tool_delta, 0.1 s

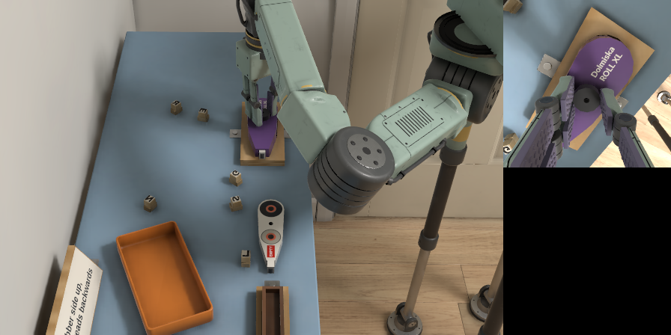R 22 857 1061, 0 100 0, 86 0 50, 25. Camera 914, 0 69 73, 100 0 0

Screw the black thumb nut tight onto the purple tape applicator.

R500500501500500501495
